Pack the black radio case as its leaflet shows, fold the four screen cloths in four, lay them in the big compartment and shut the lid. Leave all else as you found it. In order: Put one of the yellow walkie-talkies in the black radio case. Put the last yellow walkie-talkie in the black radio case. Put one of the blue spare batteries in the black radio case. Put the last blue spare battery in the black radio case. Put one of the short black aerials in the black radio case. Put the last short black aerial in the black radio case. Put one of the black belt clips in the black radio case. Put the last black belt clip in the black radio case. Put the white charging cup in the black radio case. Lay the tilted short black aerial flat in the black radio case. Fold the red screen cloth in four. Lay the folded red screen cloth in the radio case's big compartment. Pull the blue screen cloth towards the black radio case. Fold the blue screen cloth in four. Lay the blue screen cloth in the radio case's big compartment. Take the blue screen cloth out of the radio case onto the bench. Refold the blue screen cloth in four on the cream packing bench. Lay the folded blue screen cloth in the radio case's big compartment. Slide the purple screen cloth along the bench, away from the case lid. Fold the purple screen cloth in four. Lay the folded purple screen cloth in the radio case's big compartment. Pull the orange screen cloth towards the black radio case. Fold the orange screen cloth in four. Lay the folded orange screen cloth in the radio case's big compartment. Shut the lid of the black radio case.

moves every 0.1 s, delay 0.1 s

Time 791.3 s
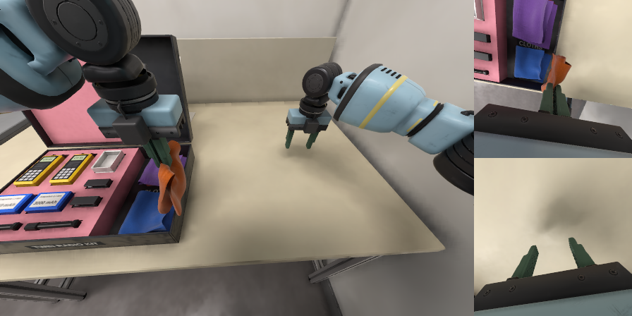C545 R552589352500600500600500498061e597542289 L460559302498600500600502503004e390521278 E500545

L464500497499499505500e478496481
L464499497500499505500e479493479
L464499496500500505500e480497480
L464500496499500505500e481502482
L464501497499499506500e483503483
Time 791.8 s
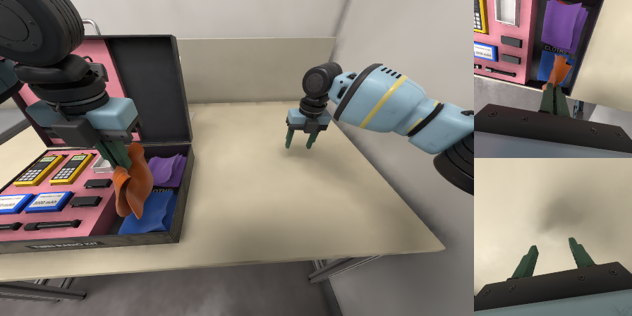C545 R552589352500600500600500498061e597542289 L441559300490599499599510504004e378520267 E500545

L464502497500499507500
L464503497500499508500
L463503498500499509500e487500483
L464504498499499510500e489496483
L467506497499499510500e490500486
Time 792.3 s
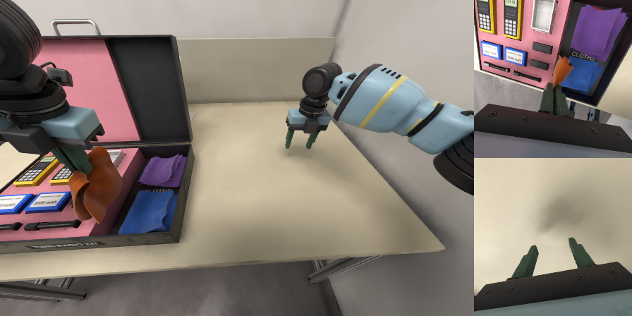C545 R552589352500600500600500498061e597542289 L421561298475597498597525506004e370521258 E500545

L473510498500499509500
L484515499500500506500
L497520500500500504500
L510523501
L519523502
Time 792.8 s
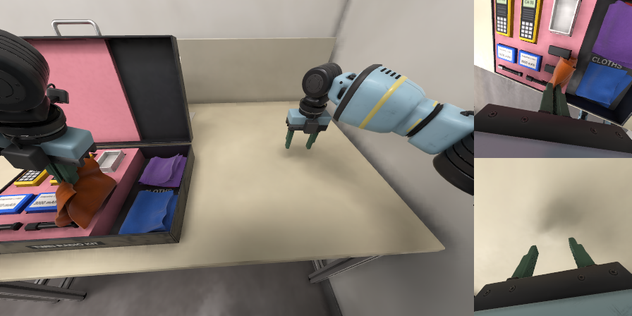C545 R552590352500600500600500498061e597542289 L415570298466594498594534506004e369525257 E500545

L525523502e514494517
L527522502e518490519
L525519501
L522518501
L517514501
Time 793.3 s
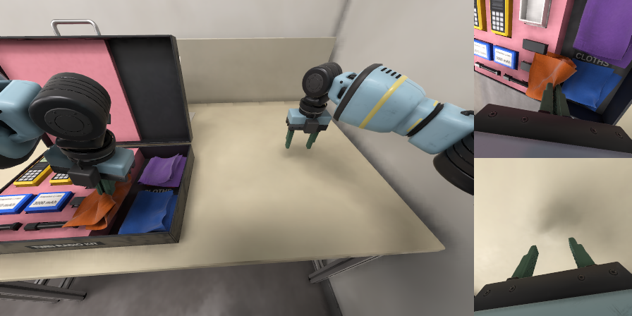C545 R552589352500600500600500498061e597542289 L428581298465594498594535506004e377523267 E500545

L512510501
L507505501
hold
hold
hold
hold
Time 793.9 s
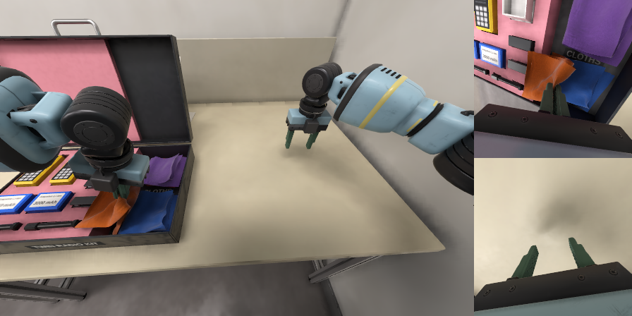C545 R552589352500600500600500498061e597542289 L431584299466594498594534506004e379524270 E500545

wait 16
L503502500
L506504501
L509507501
L510509501
L512510501
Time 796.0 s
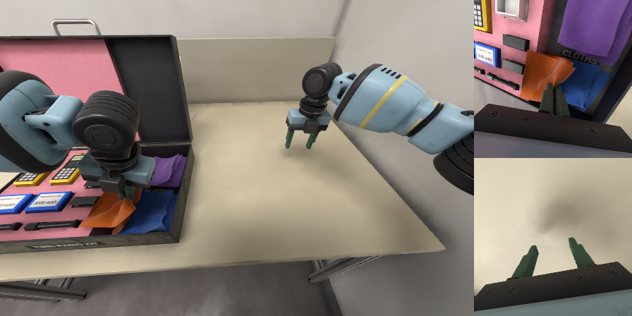C545 R552589352500600500600500498061e597542289 L435586299466594498594534506004e382525273 E500545

L513510501
L513511501
L512512501
L511512501e512501509
L511511501
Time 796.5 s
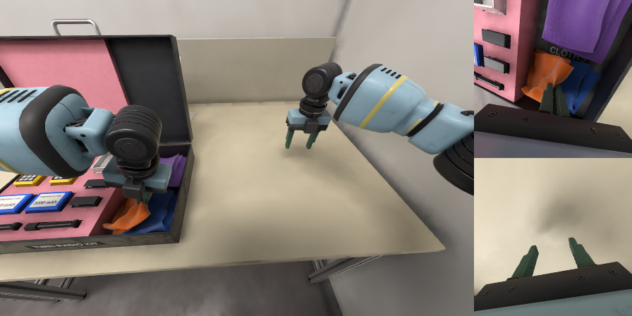C545 R552589352500600500600500498061e597542289 L441593300465594498594535506004e388527278 E500545

L512511501
L511512501
L509512501
L508511500
L506509500
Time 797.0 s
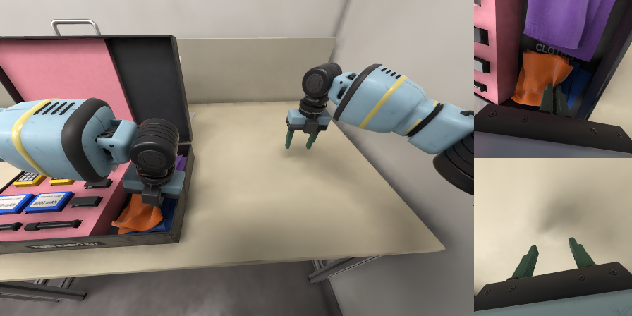C545 R552589352500600500600500498061e597542289 L447599300465594498594535506004e393529282 E500545

L504506500
L503503500
hold
L500501500
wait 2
L499499500500500500516
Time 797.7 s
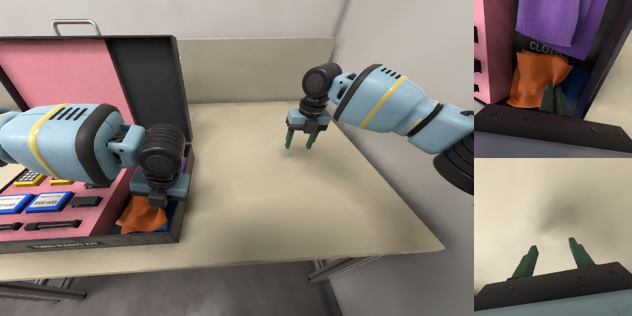C545 R552589352500600500600500498061e597542289 L448600300465594498594535506004e394530283 E500545

L499498500
L499498500
hold
hold
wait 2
L501498500
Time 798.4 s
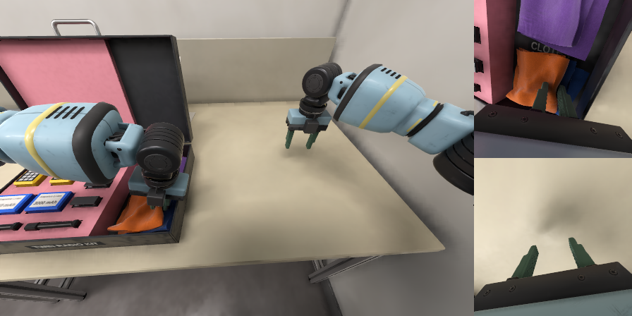C545 R552589352500600500600500498061e597542289 L448600300465594498594535506020e394530283 E500545

L502495500500500500503
L503493501
L504491501
L504490500
L504490500
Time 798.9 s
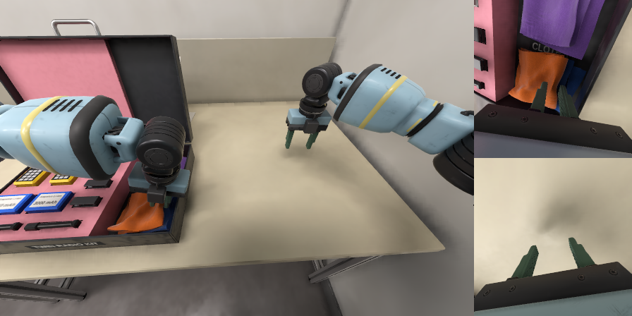C545 R552589352500600500600500498061e597542289 L449596300465594498594535506023e395528283 E500545

L504491500
L503492500
L502494500
L502495500
hold
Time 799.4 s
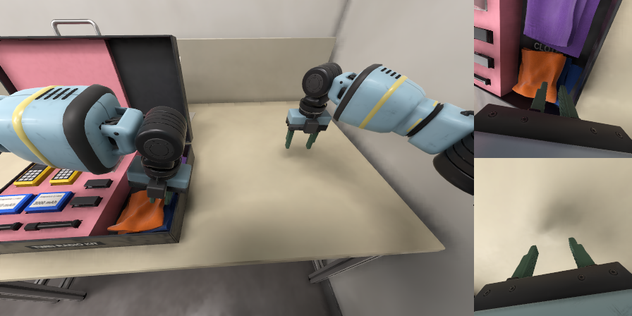C545 R552589352500600500600500498061e597542289 L451592300465594498594535506023e396526284 E500545

hold
hold
L499492502502497498500
L498482504504494497500
L496473506505492495500e487485488
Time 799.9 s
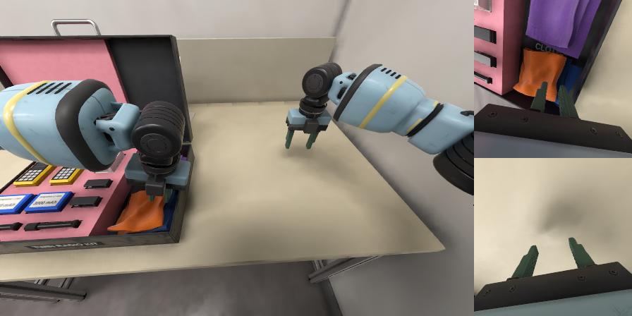C545 R552589352500600500600500498061e597542289 L451588301468595499594532511023e394524282 E500545

L492469508506490494503
L487469509508488493500
L483471509508488493500
L481473510508488493500
L481474510508487493500
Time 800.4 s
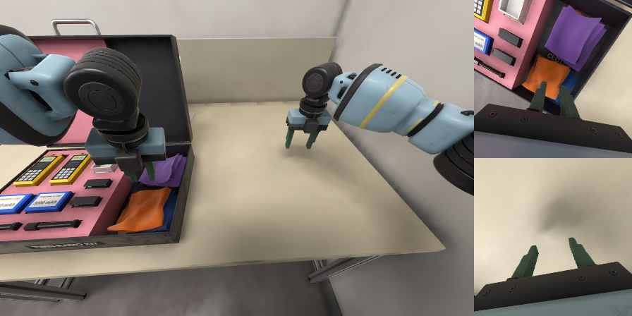C545 R552589352500600500600500498061e597542289 L444571306479598507592517535026e384519272 E500545

L480474510508487493500
L480473510508488493503e481495478
L480473510508488493500e483496479
L480473510508487493500e486497481
L480473512508487493500
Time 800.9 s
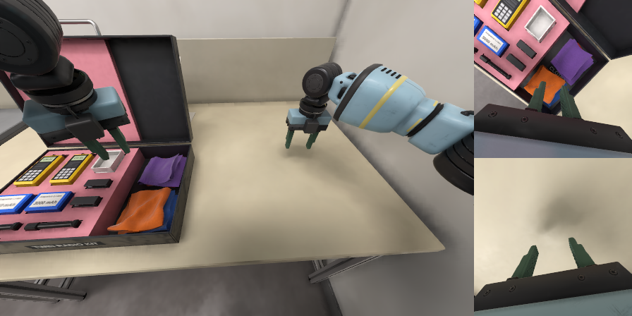C545 R552589352500600500600500498061e597542289 L433557312490598518582498557029e374517261 E500545

L481473513508488493500
L481474515508488493500
L481473517508487493500
L481473518509487493500
L482473517509488493503
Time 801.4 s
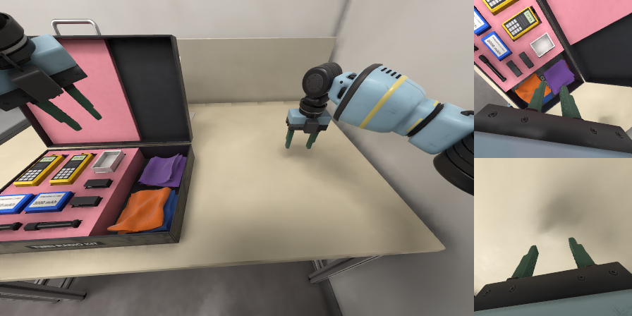C545 R552589352500600500600500498061e597542289 L422542320497595532565478573029e370517255 E500545

L481473517508488493500
L481472517508488493500
L483475516508488494500
L485478515507489494500
L488482512505492495500
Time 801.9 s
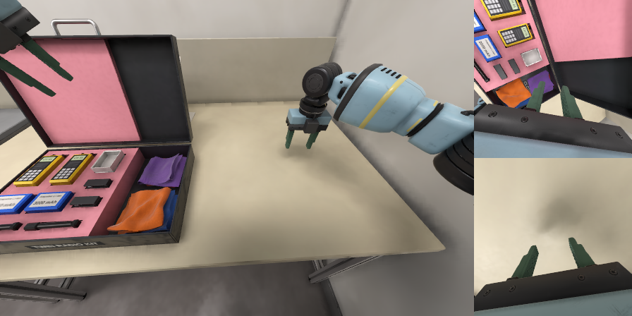C545 R552589352500600500600500498061e597542289 L413528329500590545544460580032e369516253 E500545

L491487508504495497500
L496494504
L499498501501499500500
L500500500
hold
L500499501
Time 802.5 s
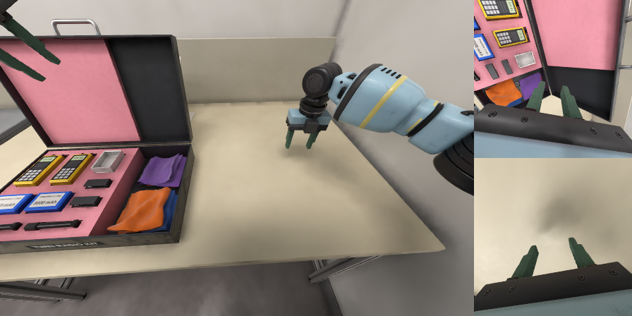C545 R552589352500600500600500498061e597542289 L411525331500588548539456581032e369515252 E500545

L498495506501498499500
L495489512503495497500
L492482518505492495500
L490477523506491495500
L489475526507490495500
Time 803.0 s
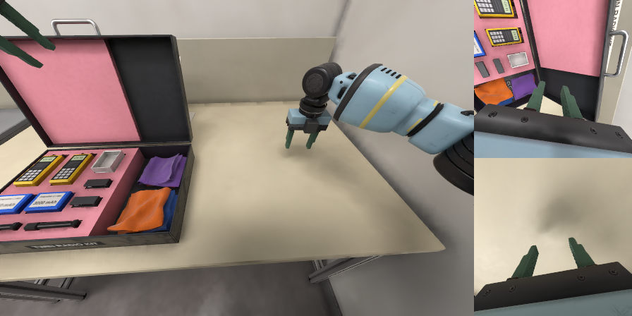C545 R552589352500600500600500498061e597542289 L407518339500585553527449581032e372513255 E500545

L489474527508489494500e511497514
L488474528508489493500e513497517
L488476529507489494500e515493515
L490481532506490495500e517491514
L492487534506492496500e518492515
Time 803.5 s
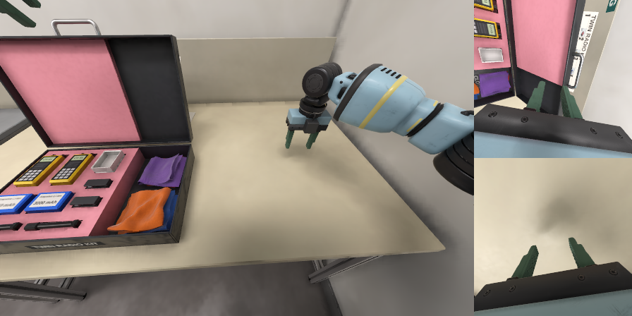C545 R552589352500600500600500498061e597542289 L401505354498577563505437577032e379510263 E500545

L494494534505494497500
L495498532504495498500
L497500527503496498500
L498500519
L499500510501499500500
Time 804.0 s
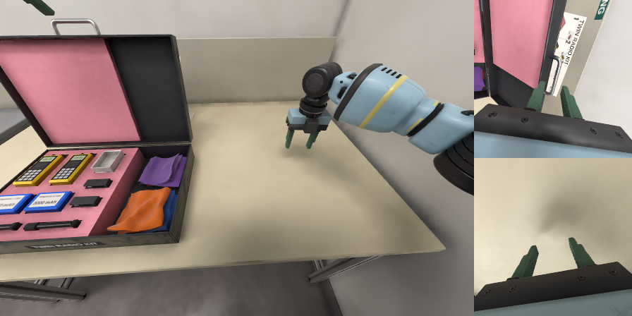C545 R552589352500600500600500498061e597542289 L399503370496574567496433574032e389507271 E500545

hold
hold
hold
L500501501
L500503503
L500504504501500500496
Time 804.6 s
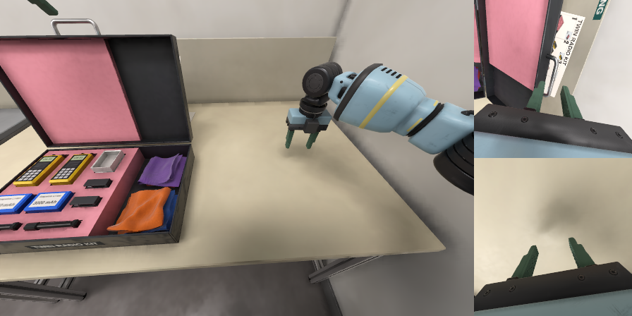C545 R552589352500600500600500498061e597542289 L399503371495573568495432573032e390508272 E500545

L499504504
L499504503
L500504503
L500504504
L500504504
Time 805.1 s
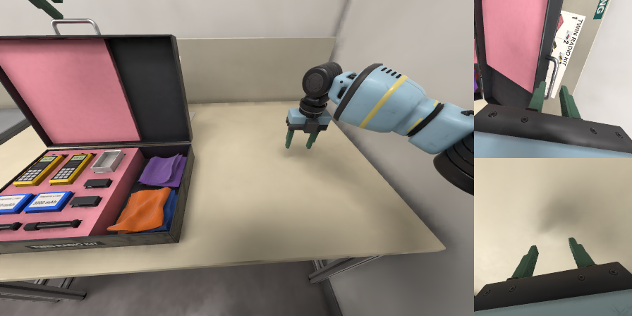C545 R552589352500600500600500498061e597542289 L399505373495573568495432573028e390509272 E500545

L500504504
L499504504500500500497
L499505504500500500497
L499505504
L500504504
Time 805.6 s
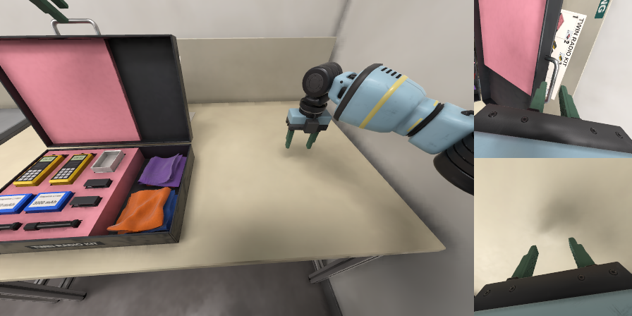C545 R552589352500600500600500498061e597542289 L398508375495573568495432573025e390510274 E500545

L500504504
L500504504
L499504504
L499504504
L500504504
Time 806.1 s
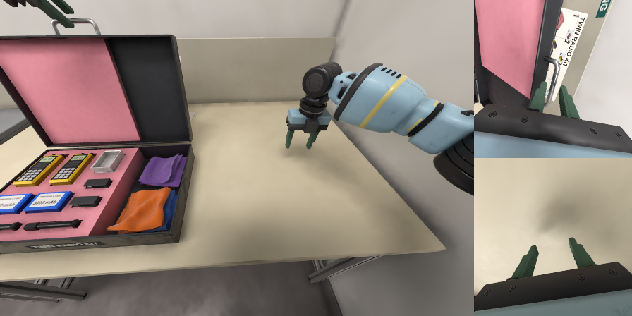C545 R552589352500600500600500498061e597542289 L398510377495573568495432573025e391511275 E500545

L500505504
L500505504
L500504504
L500503503
L500503503
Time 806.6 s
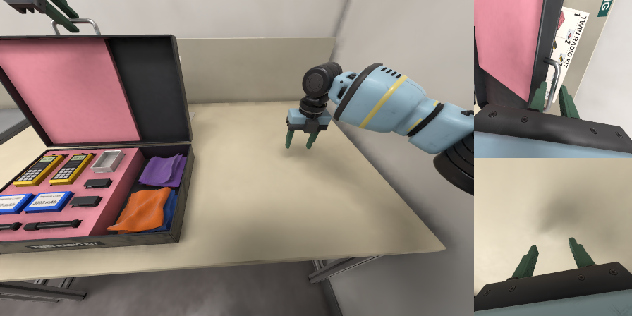C545 R552589352500600500600500498061e597542289 L398512379495573568495432573025e392512276 E500545

hold
hold
hold
L500500500500500500497
hold
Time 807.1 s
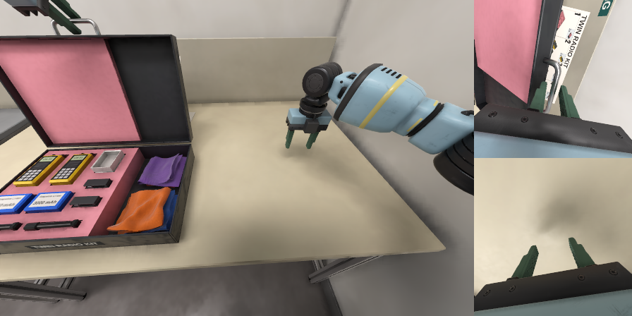C545 R552589352500600500600500498061e597542289 L398513380495573568495432573022e392512276 E500545

L500500500500500500497
hold
L500500500500500500497
hold
L500500500500500500497
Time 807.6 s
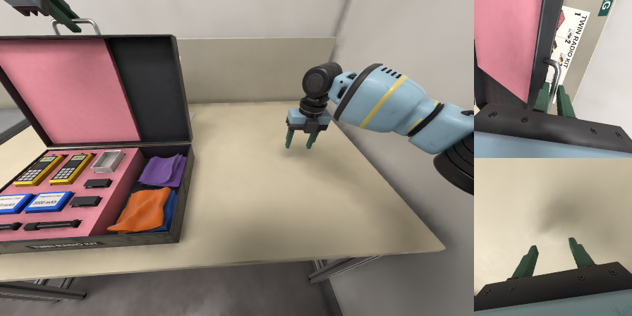C545 R552589352500600500600500498061e597542289 L398513380495573568495432573016e392512276 E500545

hold
L500500500500500500497
hold
L500499500501500500497
hold
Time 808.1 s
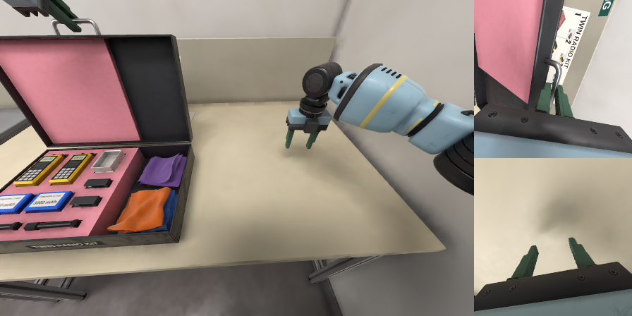C545 R552589352500600500600500498061e597542289 L398513380495573568496431573010e392512276 E500545

hold
L500499501500499499500
hold
hold
L500498497
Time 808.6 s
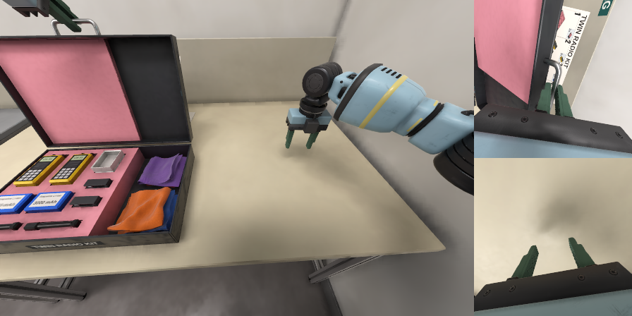C545 R552589352500600500600500498061e597542289 L398513380495573568496432573010e392512276 E500545

L500497494
L501496490e491498492
L501495486e489496490
L501495484500499498500
L501495484
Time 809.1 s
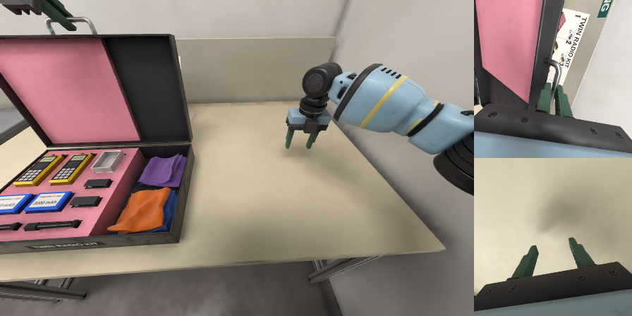C545 R552589352500600500600500498061e597542289 L398512374495572569496431572010e387512272 E500545

L501496484501499498500
L501495484
L501496484
L501496484
L502497484500499498500
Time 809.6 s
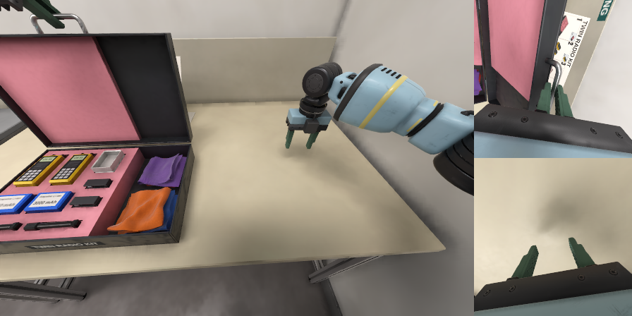C545 R552589352500600500600500498061e597542289 L399510366495572569495430572010e381513266 E500545

L502497484
L502497484
L502498484500500498500
L502498484501500498500
L502499484
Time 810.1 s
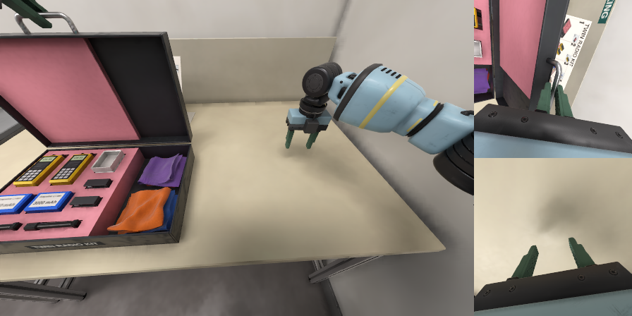C545 R552589352500600500600500498061e597542289 L400509358495571570495430571010e376515261 E500545

L502499485500499498500
L502499487
L501500490
L501500493e496499493
L501500496
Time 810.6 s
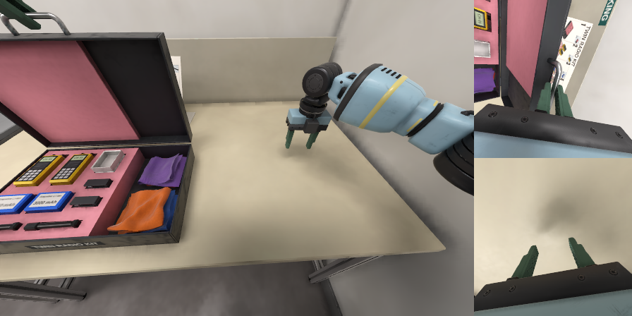C545 R552589352500600500600500498061e597542289 L400509352495571571495429570010e372515258 E500545

hold
hold
hold
L501500495
L502501490500500499500
L502502485
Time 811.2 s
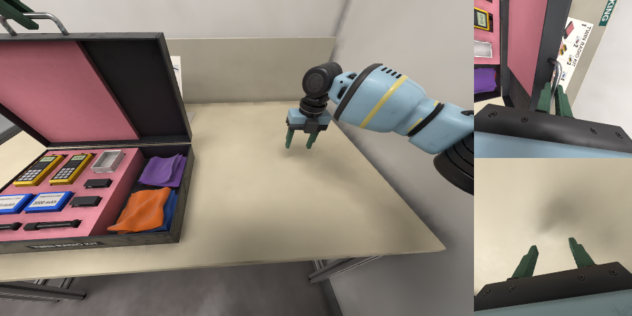C545 R552589352500600500600500498061e597542289 L400509350495571570495429571010e371516256 E500545

L503503482
L503504480
L503505479e491510491
L503505479e491511491
L503506480
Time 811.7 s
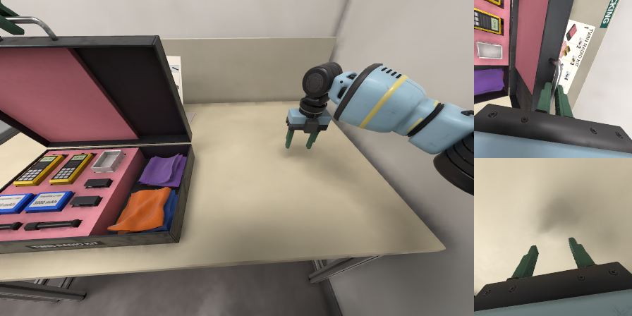C545 R552589352500600500600500498061e597542289 L401510340495570571495429570010e367519251 E500545

L503507480
L503507479
L503508480
L503508480
L503509480
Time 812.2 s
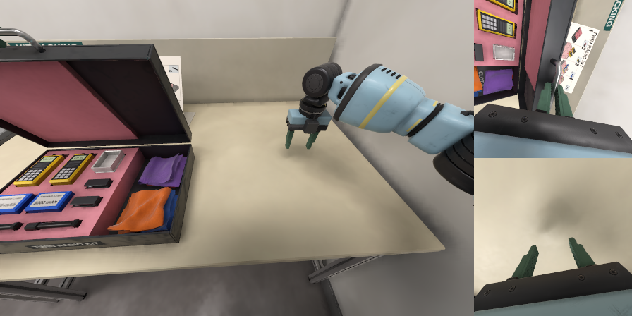C545 R552589352500600500600500498061e597542289 L401513328495570571495429570010e362523244 E500545

L503510480
L503510481
L503510482
L503510483
L503510485
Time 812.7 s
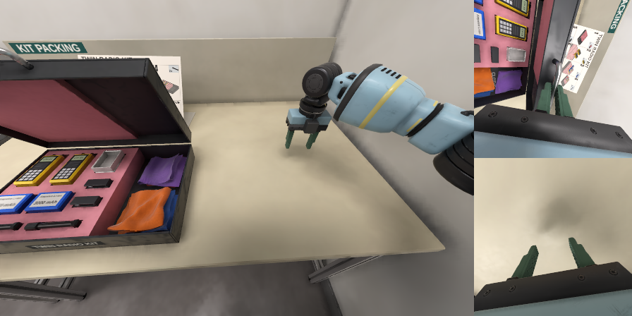C545 R552589352500600500600500498061e597542289 L402518318495570571495429570010e359527237 E500545

L503508489
L503506492
hold
hold
L502501501
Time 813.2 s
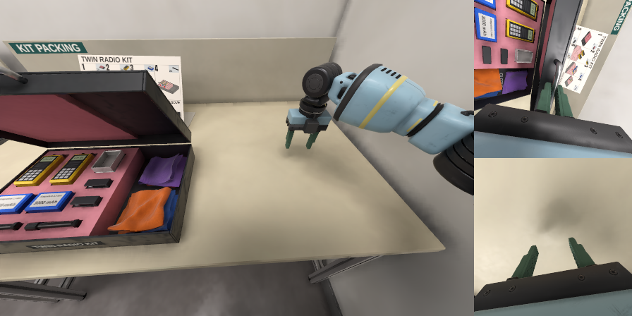C545 R552589352500600500600500498061e597542289 L402521313495571571495429571010e358529235 E500545

hold
L501499500
hold
L501499500500499499500
L501499500
L501499500
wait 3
L500499500500500499505
L500500500500500500504
hold
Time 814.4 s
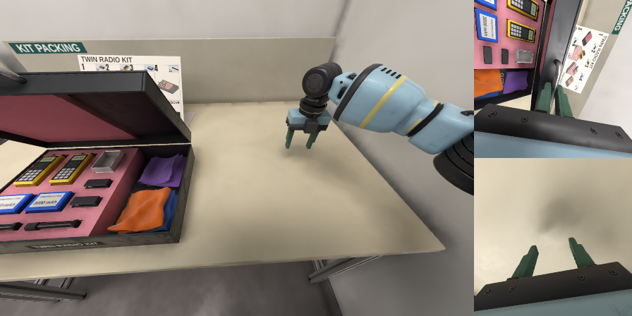C545 R552589352500600500600500498061e597542289 L402521313495571570496430571014e358529234 E500545

L500500500
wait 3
L500500502501500499500
B498500500
L500500503 B497500500
L500499504 B496500500
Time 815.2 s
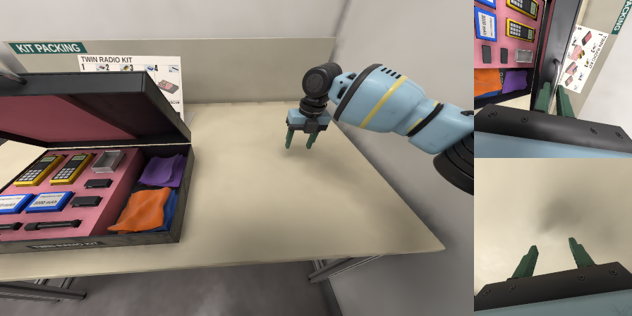C545 R552589352500600500600500498061e597542289 L402521313496571571495429570014e358529234 E500545

L500499505 B495500500
L500499506 B494500500
L500499507 B493500500
L500499508 B492500500
L500500509 B491500500
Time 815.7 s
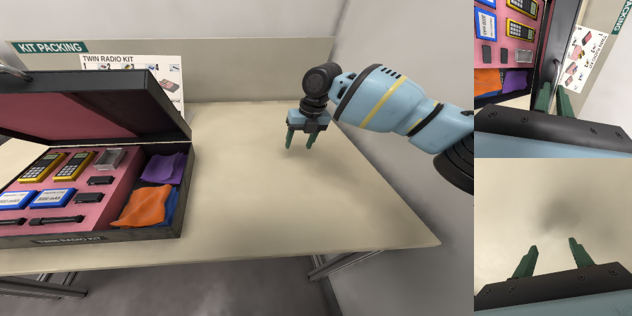C545 R552589352500600500600500498061e597542289 L402521316496571571495429570014e358528236 E500545

L500500510 B490500500
L500500511 B489500500
L500500512 B488500500
L500500513 B487500500
L500499513 B486500500
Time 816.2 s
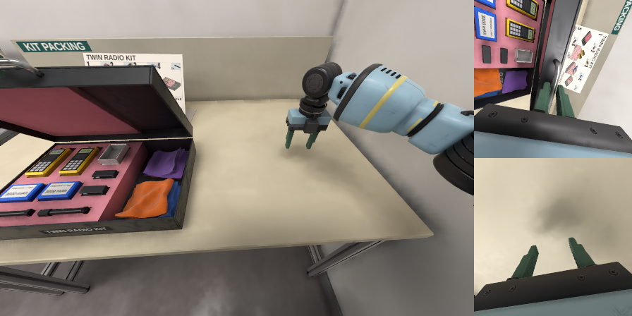C545 R552589352500600500600500498061e597542289 L402521322496571571495429570014e360527240 E500545

L500499514 B486500500
L500499514 B486500500
L500500515 B485500500
L500500516 B484500500
L500500516 B484500500
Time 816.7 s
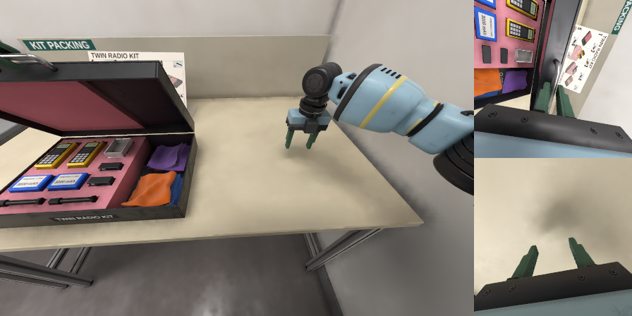C545 R552589352500600500600500498061e597542288 L402521330496571571495429570014e362526245 E500545

L500499516 B484500500
L501500516e505495508 B483500500
L500500517 B483500500
L500499517 B483500500
L500499517 B483500500
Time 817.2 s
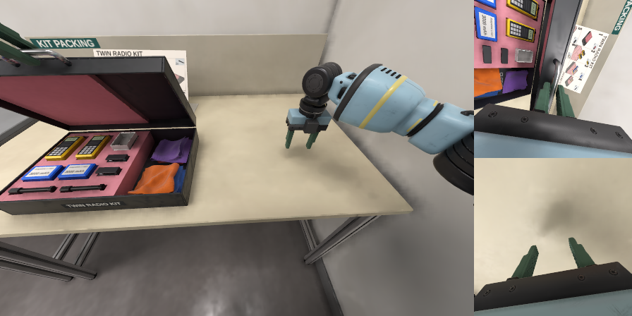C545 R552589352500600500600500498061e597542289 L402521339495571571495429570014e365525250 E500545

L500499517 B483500500
L500500516 B483500500
L500500516 B483500500
L500499516 B483500500
L500499517 B483500500
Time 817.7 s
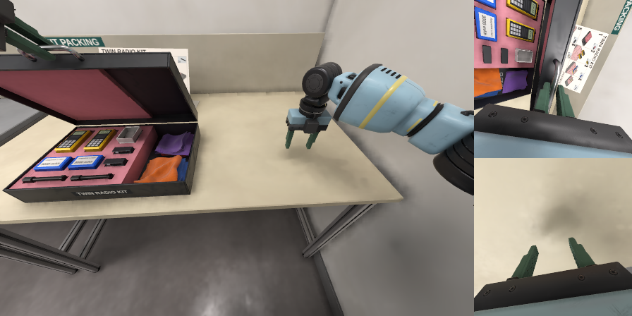C545 R552589352500600500600500498061e597542288 L402521348495571571495429570014e368524256 E500545

L500499516 B484500500
L501500515 B485500500
L500500515e507495508 B485500500
L500500514 B486500500
L500499513 B486500500
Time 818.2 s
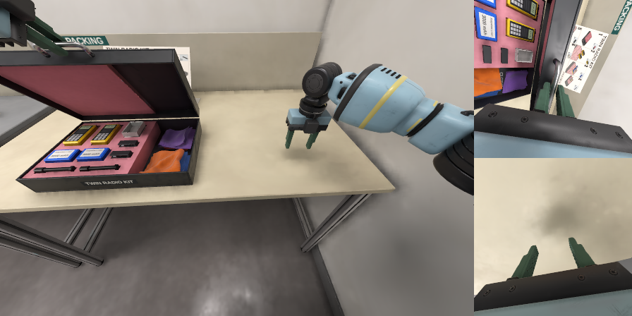C545 R552589352500600500600500498061e597542289 L402521357495571571495429570014e372522260 E500545

L500499513 B487500500
L500500512 B488500500
L500500511 B489500500
L500500511 B489500500
L500500510 B490500500
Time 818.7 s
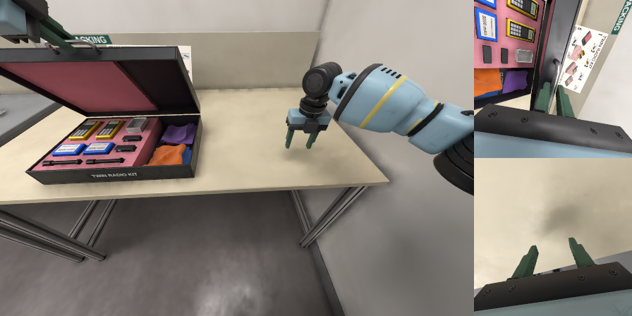C545 R552589352500600500600500498061e597542289 L402521363495570571495429570014e376522265 E500545

L500500508 B491500500
L500500507 B493500500
L500500507 B494500500
L500499506 B494500500
L500500505 B495500500
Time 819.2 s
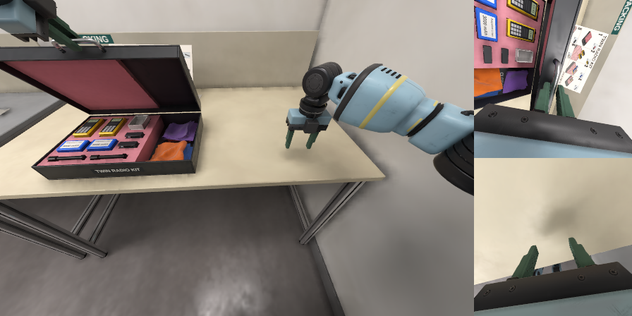C545 R552589352500600500600500498061e597542289 L402521367495571571495429570014e378521267 E500545

L500500503 B497500500
L500499502 B498500500
L500499502
hold
hold
